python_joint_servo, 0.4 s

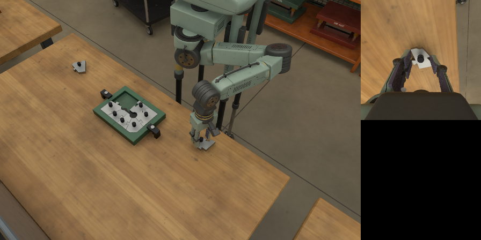R joints -106 102 74 126 -109 -96 93, 504 238 43, 0 0 -100, -90 44 0, 45. Torso joints 618. Base. Camera 1048 508 963, -49 -34 -80, -56 83 0
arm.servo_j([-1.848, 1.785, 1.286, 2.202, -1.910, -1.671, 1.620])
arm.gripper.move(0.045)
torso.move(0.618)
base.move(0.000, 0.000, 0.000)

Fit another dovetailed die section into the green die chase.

arm.servo_j([-1.847, 1.776, 1.298, 2.209, -1.895, -1.665, 1.617])
arm.gripper.move(0.000)
